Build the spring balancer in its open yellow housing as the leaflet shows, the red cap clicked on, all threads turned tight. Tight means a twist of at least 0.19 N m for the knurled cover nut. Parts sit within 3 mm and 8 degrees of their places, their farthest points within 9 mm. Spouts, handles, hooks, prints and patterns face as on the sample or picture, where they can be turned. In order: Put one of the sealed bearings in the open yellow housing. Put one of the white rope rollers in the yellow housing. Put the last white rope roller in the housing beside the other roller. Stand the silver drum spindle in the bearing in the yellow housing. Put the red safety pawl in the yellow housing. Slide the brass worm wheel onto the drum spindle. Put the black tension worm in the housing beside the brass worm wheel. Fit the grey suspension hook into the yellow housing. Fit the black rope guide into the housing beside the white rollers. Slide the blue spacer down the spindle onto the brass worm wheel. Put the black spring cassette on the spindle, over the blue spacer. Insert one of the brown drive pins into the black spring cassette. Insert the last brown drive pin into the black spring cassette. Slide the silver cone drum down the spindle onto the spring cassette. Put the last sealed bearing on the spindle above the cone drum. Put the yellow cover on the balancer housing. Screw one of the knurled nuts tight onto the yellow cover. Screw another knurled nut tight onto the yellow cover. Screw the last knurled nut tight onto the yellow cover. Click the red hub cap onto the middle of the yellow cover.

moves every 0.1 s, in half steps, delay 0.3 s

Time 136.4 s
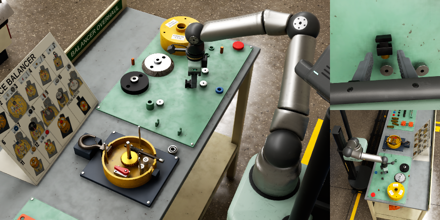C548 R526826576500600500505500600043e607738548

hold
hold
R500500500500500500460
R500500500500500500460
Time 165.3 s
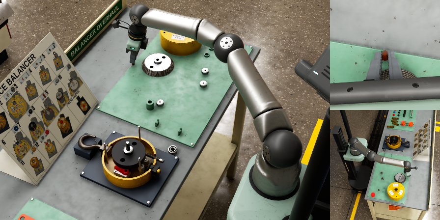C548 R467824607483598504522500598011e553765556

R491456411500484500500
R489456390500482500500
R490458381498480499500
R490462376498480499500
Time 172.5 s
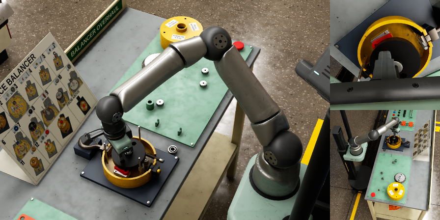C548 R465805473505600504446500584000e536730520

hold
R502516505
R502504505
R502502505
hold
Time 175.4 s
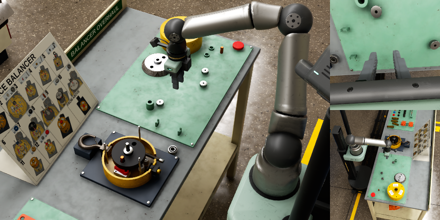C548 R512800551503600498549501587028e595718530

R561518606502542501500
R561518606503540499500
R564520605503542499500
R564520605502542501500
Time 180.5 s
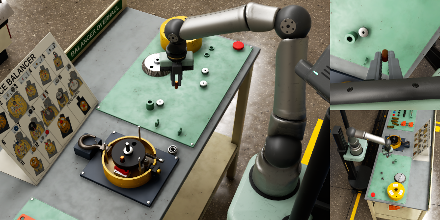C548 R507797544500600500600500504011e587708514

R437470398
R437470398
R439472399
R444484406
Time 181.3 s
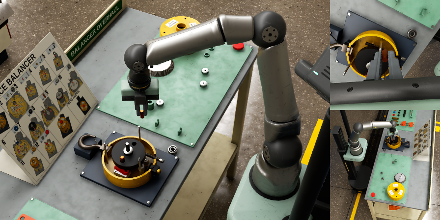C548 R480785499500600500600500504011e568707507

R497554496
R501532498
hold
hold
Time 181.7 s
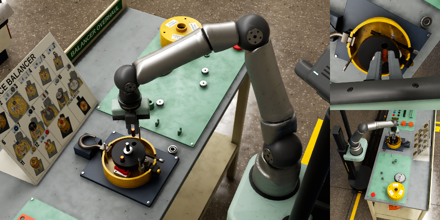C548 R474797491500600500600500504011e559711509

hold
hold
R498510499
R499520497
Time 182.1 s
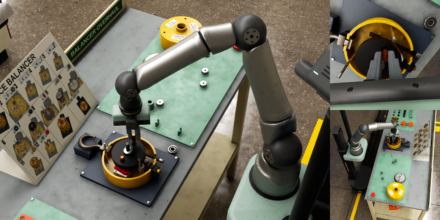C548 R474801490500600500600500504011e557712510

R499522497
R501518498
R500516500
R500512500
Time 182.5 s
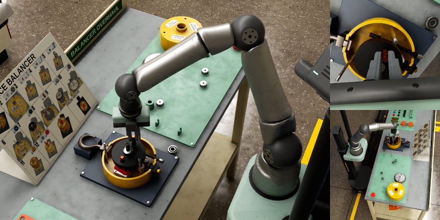C548 R474803490500600500600500504011e556712510

R498508499
hold
R499506497
R499506497500500500500
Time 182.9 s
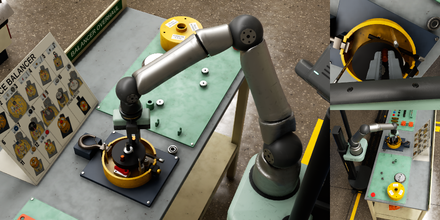C548 R474806490500600500600500504011e555713511

hold
R500500500
hold
hold
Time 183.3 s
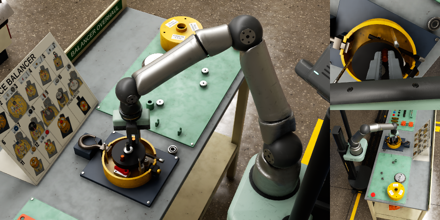C548 R474806490500600501600500504011e555713511

hold
R500500500
hold
hold
hold
R500500500500500500510
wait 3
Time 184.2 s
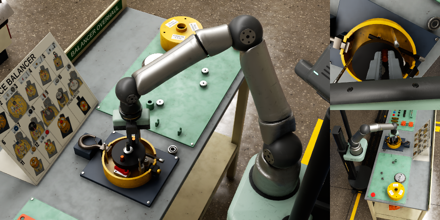C548 R474806490500600500600500504011e555713511

hold
R500492500
R500482500
R500480500496500500500
R499486502487500500500
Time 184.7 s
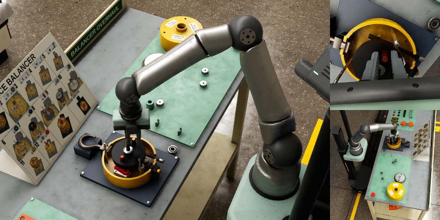C548 R474806490500600500600500504021e555713511

R501492503487500500500
hold
R501500498498500499500
hold
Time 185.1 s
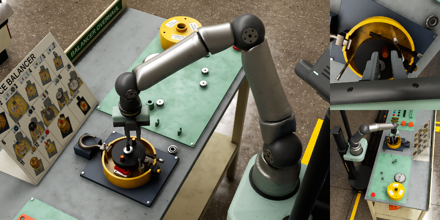C548 R474802490500600496600500504021e557713512

R499500502
hold
R500500500500500500479
hold
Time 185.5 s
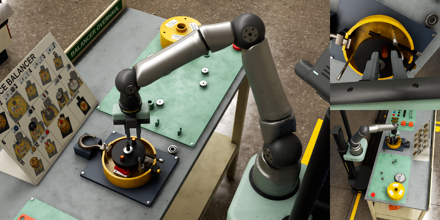C548 R474802491501600493600500504021e557714513

hold
hold
R500502500
R500508500
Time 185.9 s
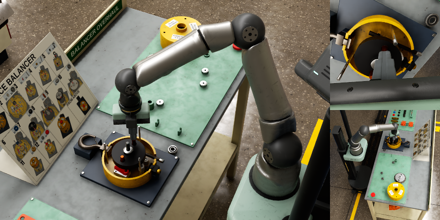C548 R474802491501600493600500504000e557714513

R500516500
R500518500
R500522500
R500526500
R502528501
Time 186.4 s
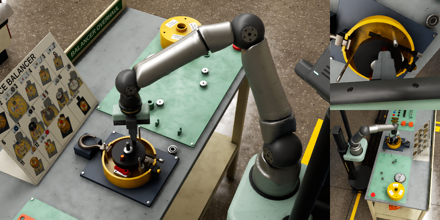C548 R474803491500600493600500504000e557714514

R501528498
R501534498
hold
hold
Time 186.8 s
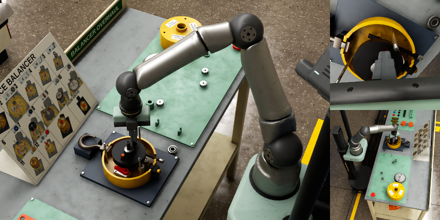C548 R474805491500600493600500504000e556714515

hold
R500518496
R500506496
R500502496
hold
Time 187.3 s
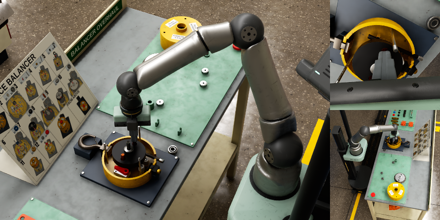C548 R474805491500600493600500504000e556715515

hold
hold
R500488500500500500540
R500466500500500500540
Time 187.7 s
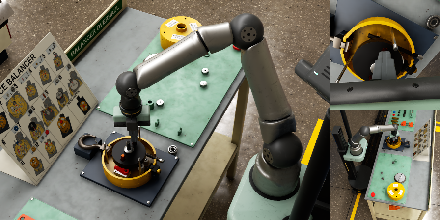C548 R474805491501600493600500504000e556714514

R500438504500500500540
R501424514500500500515
R507438538
R510464565
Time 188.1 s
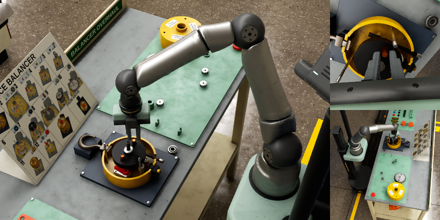C548 R474802491501600493600500504031e558713514

R512494591
R514518608503500499500
R517528616e515514535
R517528616502500501500
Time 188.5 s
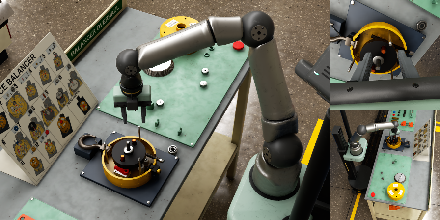C548 R476789499500600493600500504046e563711513

R517528619504500502500
R517530619
R517528616503500499500
R517528616
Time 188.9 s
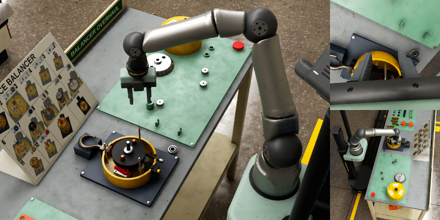C548 R479793524500600494600500504046e567715521

R517528616503500499500
R517528616504500500500
R517528616
R516528618
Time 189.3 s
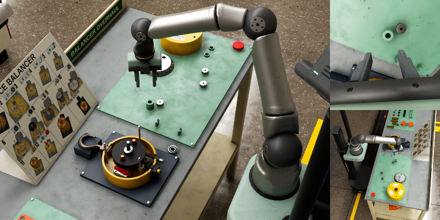C548 R483799550500600496600500504046e569722532

R516528618503500499500e489548537
R515528615504500500500e485548533
R515526606
R515522594504500500500
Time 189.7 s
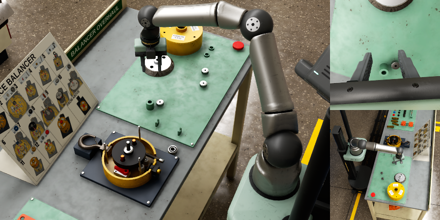C548 R487805576500600497600500504046e569732542

R508516568
R505510541
R503504520
hold
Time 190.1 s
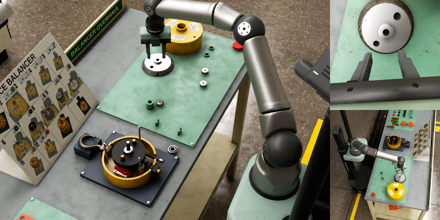C548 R491811599500600499600500504046e566743550

hold
R498500499
hold
hold
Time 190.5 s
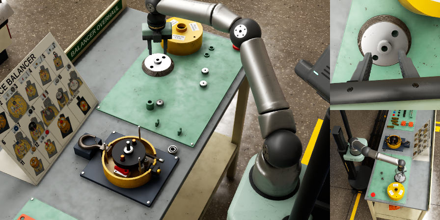C548 R492812605500600500600500504046e564747551

R500514500
R500530500
R500542500
R500544500
R500536500e508520514
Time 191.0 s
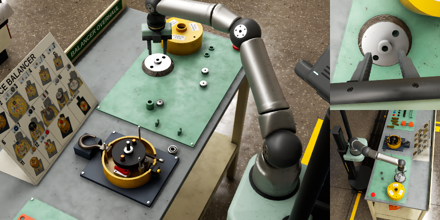C548 R492814605500600500600500504046e564747552

R500522500e509518512
R500512500
hold
hold
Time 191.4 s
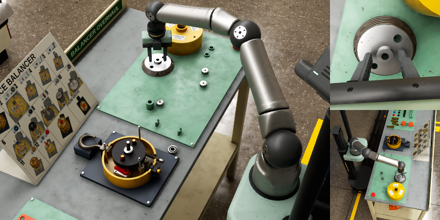C548 R492822605500600500600500504046e565750554

hold
R500500500500500500460
R501500498500500500460
R501500498500500500460
hold
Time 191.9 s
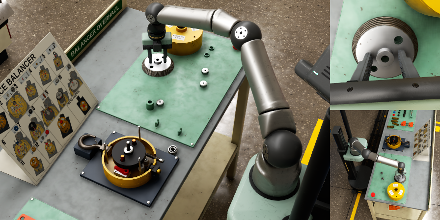C548 R492824605500600500600500504046e565752555

R498492495
R497478485
R493462462500498500500
R489450433500496500500
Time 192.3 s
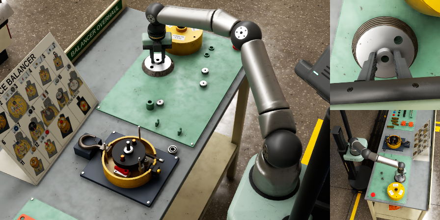C548 R492824605500600500600500504030e566751555

R486450413500496500500
R485454406500496500500
R485458403500494500500
R483460402500494500500
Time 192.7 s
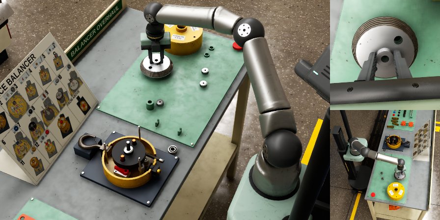C548 R490817597500600500600500506030e567745552

R484462400500496500500
R483462402498496499500
R484462400497494501500
R483464402499494502500
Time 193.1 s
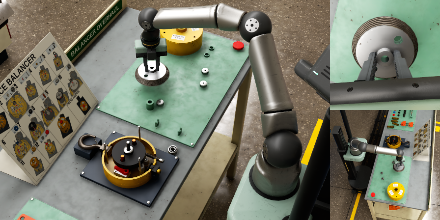C548 R486808575500600501600500510030e570734544

R485462403500494500500
R483462402
R484464400500496500500
R484464400500494500500
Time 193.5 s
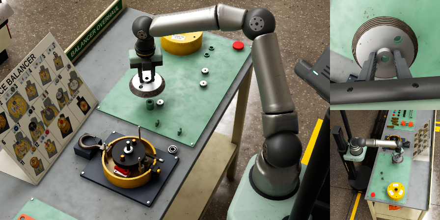C548 R483801553500600500599500514030e570725536

R483462402500494500500
R483462402500494500500
R485462401
R484464400500496500500
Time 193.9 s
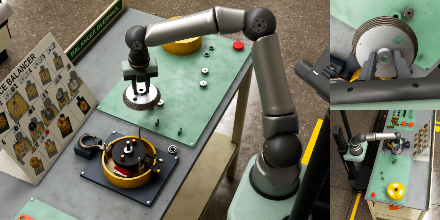C548 R479793531500600501598500517030e568719527

R483468402500494500500
R482474399500494500500
R484484400500494500500
R485498406
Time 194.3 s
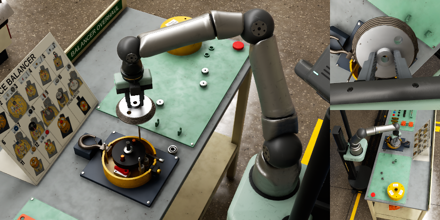C548 R475786509500600501598500521030e564714519

R488514430497496501500
R494524460
R499522486
R500510496
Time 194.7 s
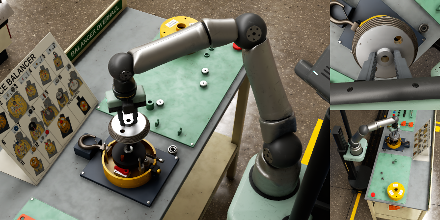C548 R471783488500600501597499525030e557713512

R500500500
hold
hold
R501508503
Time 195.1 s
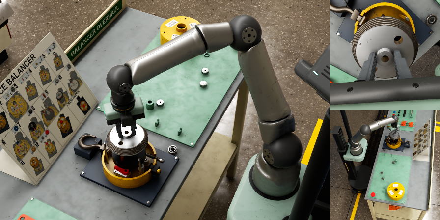C548 R470788482500600500597500526030e554714512

R503520504500498500500
R503522504
R502518501
R500516500
R498516499
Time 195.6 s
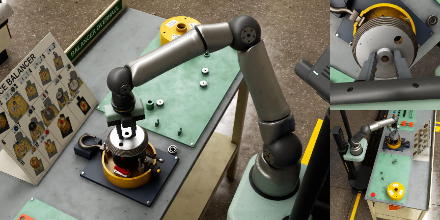C548 R470790483500600500596500526030e554714512

R498516499
R501516498
R499516497
R497516496
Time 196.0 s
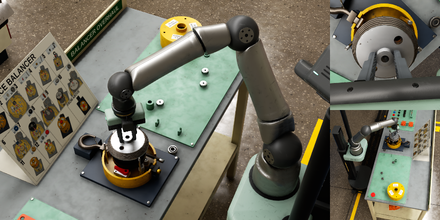C548 R470795483500600500596500527030e553715513

R497516496
R501516498
R500518500
R500520500
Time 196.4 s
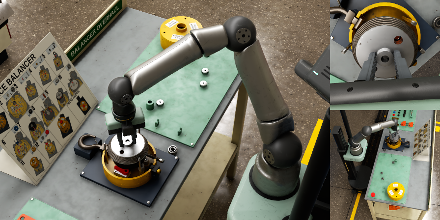C548 R470799482500600500596500527030e551717514

R500520500
R501518498
R501516498
hold
